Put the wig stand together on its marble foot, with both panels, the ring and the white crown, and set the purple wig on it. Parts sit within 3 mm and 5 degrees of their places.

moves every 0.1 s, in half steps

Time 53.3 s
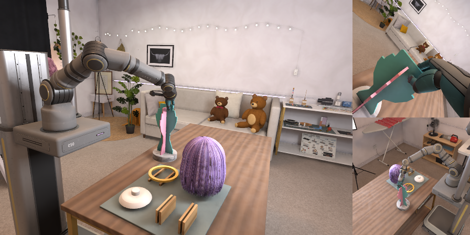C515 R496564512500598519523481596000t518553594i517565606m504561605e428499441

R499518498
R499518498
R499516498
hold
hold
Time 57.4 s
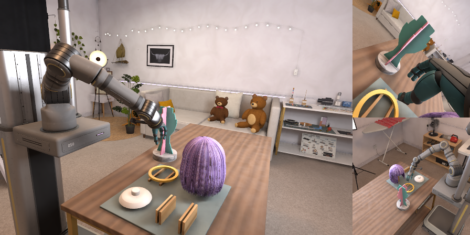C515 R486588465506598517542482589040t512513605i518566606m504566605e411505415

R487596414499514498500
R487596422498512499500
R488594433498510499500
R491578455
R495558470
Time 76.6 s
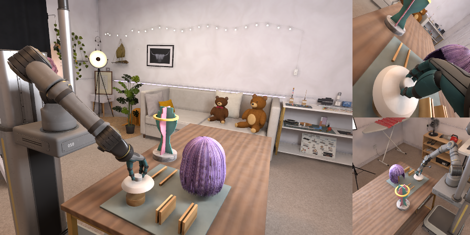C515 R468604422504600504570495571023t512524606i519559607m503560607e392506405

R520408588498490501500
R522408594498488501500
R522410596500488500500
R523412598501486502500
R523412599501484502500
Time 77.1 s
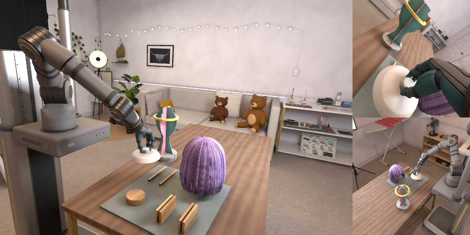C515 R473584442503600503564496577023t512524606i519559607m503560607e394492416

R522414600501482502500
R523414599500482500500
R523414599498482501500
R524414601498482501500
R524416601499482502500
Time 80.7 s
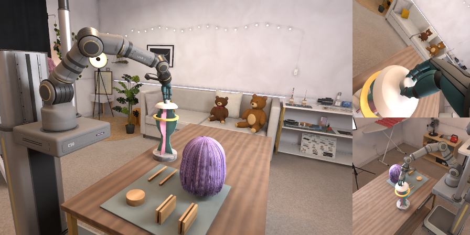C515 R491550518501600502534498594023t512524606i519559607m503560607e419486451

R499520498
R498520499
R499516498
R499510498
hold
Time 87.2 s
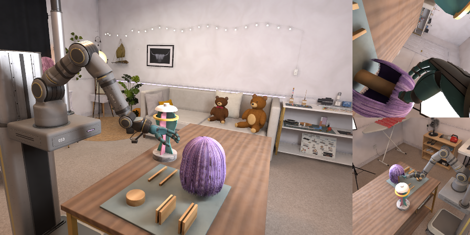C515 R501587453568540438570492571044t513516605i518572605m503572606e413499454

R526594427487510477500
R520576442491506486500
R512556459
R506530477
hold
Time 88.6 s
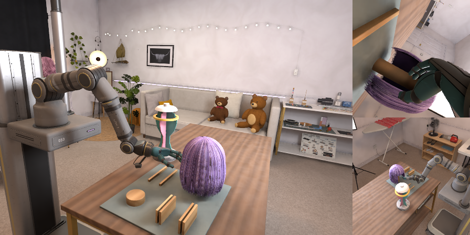C515 R506602440568529433572489569044t513516605i518572605m503572606e420518449

R523518447
R525520440
R521518445
R516514455
R508506472
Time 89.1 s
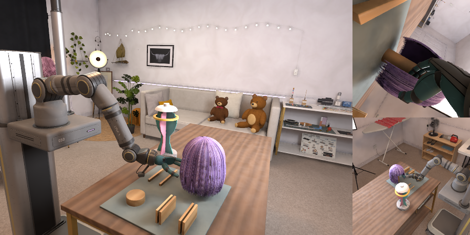C515 R510606430569528433572489569044t513516605i518572605m503572606e420525446

hold
hold
hold
Rt506502500i500494500m500494500
Rt505506501
Rt505510499i500494500m500494500
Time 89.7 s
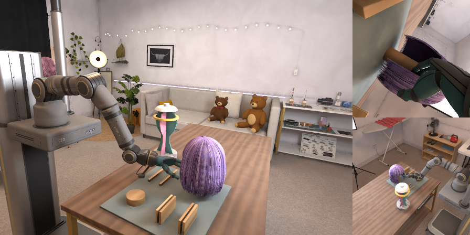C515 R511607429569528433572489569035t518519605i518567605m503567606e420526446

Rt504510499m500496500
Rt504511498i500498500
Rt504510498
Rt503510497
Rt502510497
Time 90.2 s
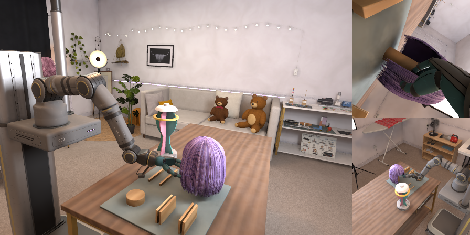C515 R511606429569528433572489569019t522533603i518565605m503565606e420526446

Rt501509497
Rt501508497
Rt501508497
Rt501508497m501500499
Rt501508497i500499500
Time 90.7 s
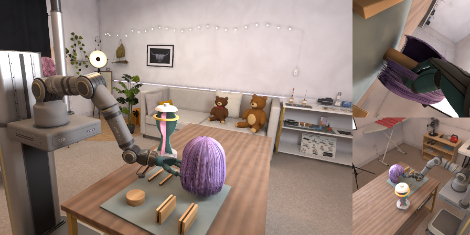C515 R510607429569528433572489569010t524543600i518566605m504566605e420526446

Rt501509496i500497500
R500486500t501509496i500495500m500498499
R500470500t501510495i500494500m500496499
R499450498i499493499m499494499
R498442499
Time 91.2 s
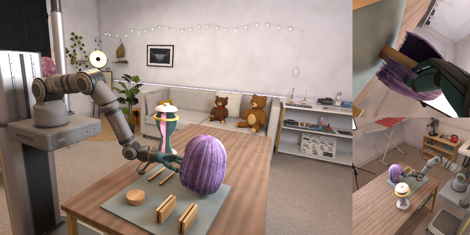C515 R511603429568529433572489569009t525545600i518566606m504567606e420522446

R499442498
R500454500
R500472500
R498486501501498498500
hold
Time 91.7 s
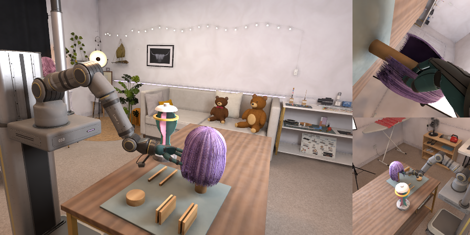C515 R510594429569529433572489569008t525545600i517566605m503566606e418515447

hold
hold
R496480501
R494458502
R490422503e472436504
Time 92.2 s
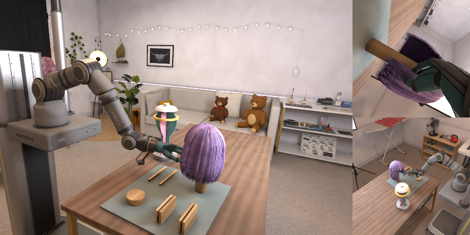C515 R510590429569528434571489569008t525545599i517565605m503566606e417512447

R487396504500500500500e461418510
R489374504498500501500e449404518
R491364505496500501500e443404526
R497362511494500502500
R498362521494500502500
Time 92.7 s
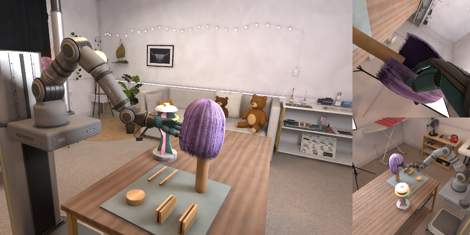C515 R508563430569528433571492570008t525545599i517565605m503566606e407493451

R498370540494500502500
R492380561494500502500
R484396584494500502500
R478410599494500502500
R471426611494500502500
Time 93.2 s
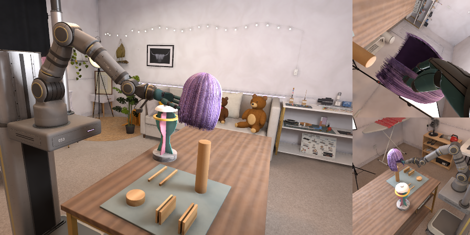C515 R505540446568526432571497570007t525545599i517565605m503566606e394479463

R467438617492500502500
R462448621492498502500
R459454624492498502500
R456460622494500502500
R454464623494500502500
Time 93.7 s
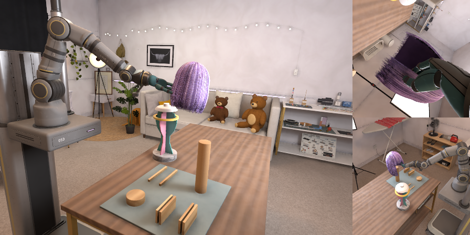C515 R497529473568524431571502571007t525545599i517565605m503566606e382473474

R452468624494500502500
R451472626494500502500
R450476624496500501500
R450482624496500501500
R451494613
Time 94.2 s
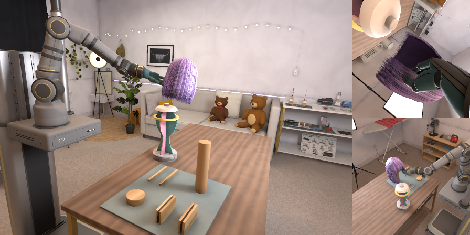C515 R486524500568522430570506571007t524546599i517565605m503566606e376472479

R456506601498500501500
R467518577
R477522553500500500500
R487518527
hold
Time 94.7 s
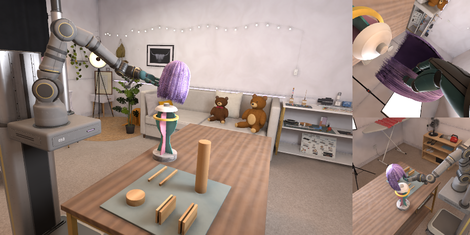C515 R480527514568522430571507571007t524546599i517565605m503566606e379473483

hold
hold
hold
hold
R501498496
hold
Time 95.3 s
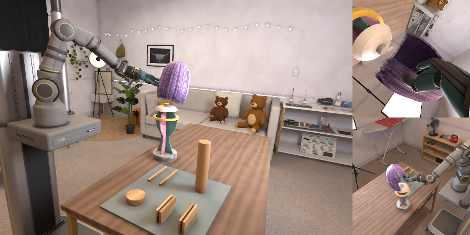C515 R480528514568522430570507571007t524546599i517565605m503566606e380473483

R501498496
R501498496
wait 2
R509510503499502502500
R518520511497504505500
R521534513496504507500
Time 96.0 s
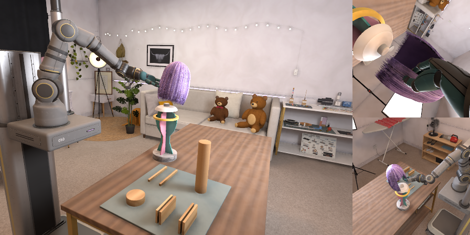C515 R482529515567523429571509570007t524546599i517565605m503566606e382474484

R515538508498502507500
R504538499
R496536495501500502500
R489532493
R487528491501500498500
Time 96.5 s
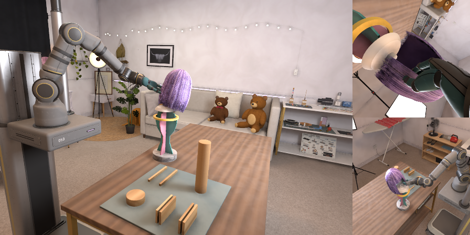C515 R483537516565524428571512569007t524546599i517565605m503566606e387476486

R484518490502500493500
R483512491503500491500
R483510491505500490500
R484510490505500490500
R484508490505500490500t505508495m500495499
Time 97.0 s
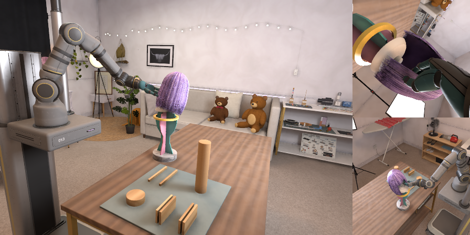C515 R479541514566523429572507569008t524546599i517565605m503567606e387476486

R484508490505500490500
R484510490505500490500
R486512490505500490500
R486516490504500493500
R486516490504500493500t502507496
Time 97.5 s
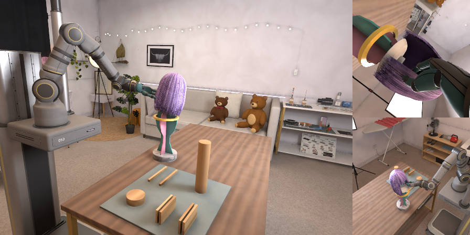C515 R476543513568521429572501569008t526546599i518565605m504567606e387476486

R487518491503500491500
R487518491503502491500
R487518491503502491500
R486516490504500493500
R486512488504500493500
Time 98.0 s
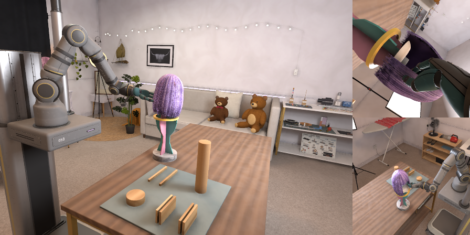C515 R473548511569519430572495569007t526546599i518565605m504566606e390477487

R484510488
R484508488503500495500
R483508491503500495500
hold
hold
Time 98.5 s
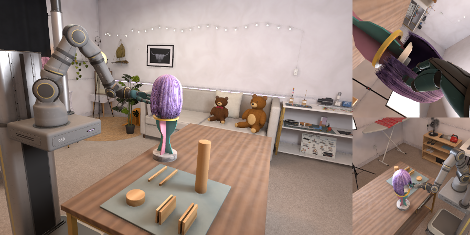C515 R470550510569518430572491569008t526546599i518565605m504566606e390477487

hold
R499498496
hold
hold
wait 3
R497504497503500495500
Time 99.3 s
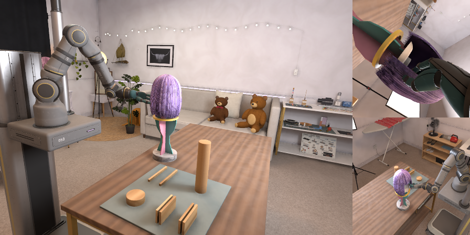C515 R470550509569518430572491569007t526546599i518565605m504566606e390477487

R494508495505498494500
R492512494506498492500
R491512492506498492500
R489514493505498490500
R489516493505498490500
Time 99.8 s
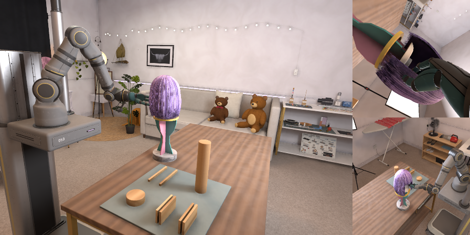C515 R468552509571517431571485569007t526546599i518565605m503566606e392479488

R492518494505500488500
R494520494505500488500
R496522495507500488500
R496522495507500488500
R494522495507500488500t502506496e536528510
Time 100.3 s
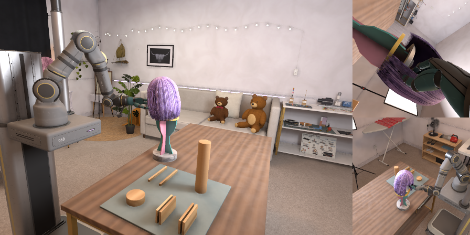C515 R467557508572513432569477569007t527546599i517565605m503565606e398483491

R494522495507500488500m500496499
R497522497507500488500t502505497
R499522496507500488500m500496499
R499524498505500488500t500504498
R501524498503500491500
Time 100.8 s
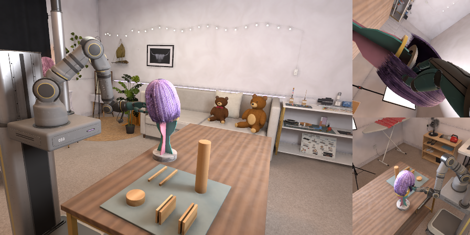C515 R467562508573510433566468568007t528545599i517565605m504565606e405489494

R502524499
R504524499
R504524499500500500500
R504522499499500502500
R502514499
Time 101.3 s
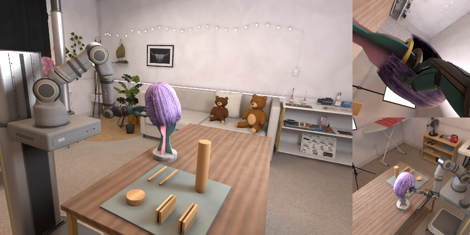C515 R467568508574509433566467568007t527545599i517565605m504564606e409495496

hold
hold
hold
R502498499497502503500
R502496499493502504500
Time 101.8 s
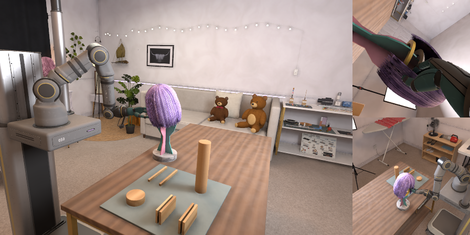C515 R467569508573509433566468568007t528545599i517565605m504564606e409495496

R502496501488502508500
R502496499486500509500
R502496499484500509500
R502496499486502509500
R502496501486502510500
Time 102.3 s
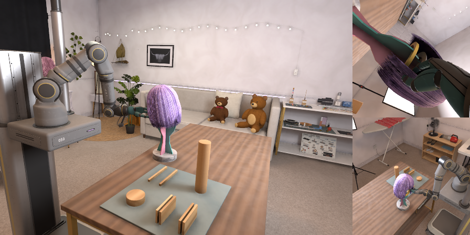C515 R468568509572507431569480570007t527545599i517565605m504564606e408493496

R502496501486502510500
R504496501485500513500
R504496501486500515500
R504496501486500517500
R502496499486500517500
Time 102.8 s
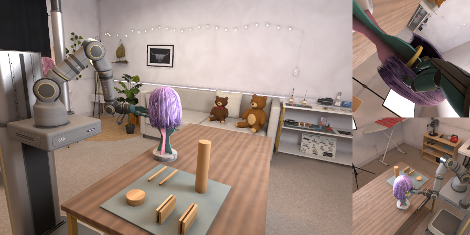C515 R469567509571507430571495571008t527544599i517565605m503564606e405490495

R504496499486500517500
R504496499489500518500
R504496499489500520500
R502496499491500519500
R502496499491500517500
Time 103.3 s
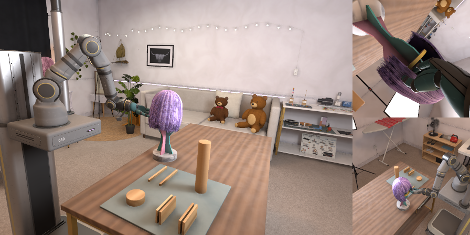C515 R470567509570510429570512570008t527544600i517565605m503565606e402486493

R500496500493498517500
R499496498493498517500
R499496496493500517500
R501496496494500514500
R502496499493500512500
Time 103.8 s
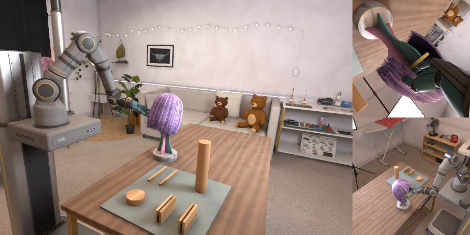C515 R470567510568515428567525570009t527544600i518565605m504565606e398483491

hold
hold
hold
Rt502505497
hold
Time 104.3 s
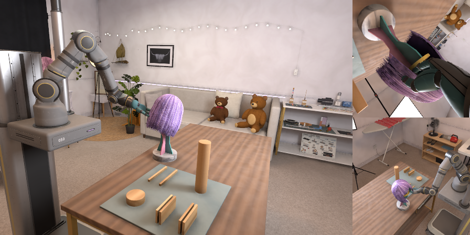C515 R470567510568516428566529569009t527544600i518565605m504566606e398482490

Rt495491504i500506500m500505500
Rt495491503i500507500
Rt497490503m500505500
Rt499491502i500506500m500504500
Rt499492501i500504500m500501500
